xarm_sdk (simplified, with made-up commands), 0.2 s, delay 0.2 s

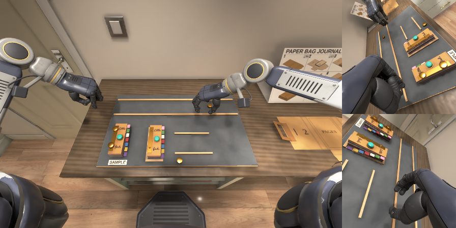R 457 -140 1021, 0 0 -100, 27 96 0, 34, tips 16 22 125, 23 71 125, 7 72 126, -10 40 66, -21 39 59. L 440 294 1068, 0 0 -100, -9 100 0, 0, tips 21 -44 80, 17 -47 124, 6 -44 74, -10 -40 66, -22 -39 59. Base. Head 0 54. Camera 106 1 1479, 59 0 -81, 0 -100 0
right.set_servo_cartesian([456.6, -140.3, 1020.8, 179.9, -0.2, 164.1])
right.set_gripper_position(298)
right.move_thumb(15.6, 22.4, 124.5)
right.move_index(23.5, 70.7, 125.3)
right.move_middle(6.6, 71.5, 125.6)
right.move_ring(-10.1, 40.2, 66.0)
right.move_little(-21.3, 38.8, 59.4)
left.set_servo_cartesian([440.0, 293.8, 1068.3, 179.9, 0.0, -174.7])
left.set_gripper_position(0)
left.move_thumb(21.2, -44.3, 80.5)
left.move_index(17.3, -47.1, 124.3)
left.move_middle(6.0, -43.6, 74.4)
left.move_ring(-10.1, -40.4, 66.2)
left.move_little(-22.5, -39.0, 59.3)
base.move(0.0, 0.0, 0.0)
head.move(0.0, 54.1)

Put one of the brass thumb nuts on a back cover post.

right.set_servo_cartesian([539.3, -187.7, 991.4, 179.8, 0.0, 144.1])
right.set_gripper_position(293)
right.move_thumb(15.4, 22.6, 124.5)
right.move_index(23.4, 70.3, 125.3)
right.move_middle(6.6, 71.7, 125.5)
right.move_ring(-10.1, 40.4, 65.6)
right.move_little(-21.1, 38.8, 59.5)
left.set_servo_cartesian([440.3, 293.6, 1068.2, 179.9, 0.0, -174.7])
left.move_thumb(22.0, -44.2, 81.2)
left.move_index(17.0, -47.9, 124.9)
left.move_middle(5.8, -43.5, 74.2)
left.move_ring(-10.0, -40.2, 66.5)
left.move_little(-22.2, -38.3, 59.9)
base.move(0.1, 0.1, 0.0)
